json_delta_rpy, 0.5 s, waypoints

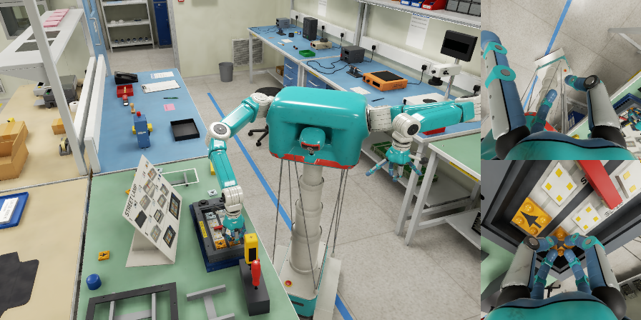R 565 -209 64, 0 -1 -100, -60 80 -1, 19, tips 0 -16 123, 17 0 123, 0 16 123, -16 0 124. L 301 339 311, -1 0 -100, 94 34 -1, 22, tips 0 18 123, 95 0 110, 0 -18 124, -96 0 108. Base. Camera 1511 197 1071, -79 -31 -53, -35 94 -3

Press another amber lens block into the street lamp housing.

{"right": {"position": {"x": 0.0, "y": 0.6, "z": -12.9}, "rotation": {"roll": 0.5, "pitch": -0.5, "yaw": 0.0}, "thumb": {"thumb_x": 0.0, "thumb_y": -0.2, "thumb_z": -0.1}, "index": {"index_x": -0.5, "index_y": 0.0, "index_z": 0.8}, "middle": {"middle_x": 0.0, "middle_y": -0.1, "middle_z": 0.2}, "ring": {"ring_x": 0.7, "ring_y": 0.0, "ring_z": -0.1}}, "left": {"position": {"x": -0.4, "y": 0.5, "z": -0.2}, "grip": 0.18, "thumb": {"thumb_x": 0.0, "thumb_y": -0.7, "thumb_z": -0.1}, "index": {"index_x": 2.1, "index_y": 0.0, "index_z": -2.1}, "middle": {"middle_x": 0.0, "middle_y": -0.1, "middle_z": 0.1}, "ring": {"ring_x": 0.6, "ring_y": 0.0, "ring_z": 0.5}}}
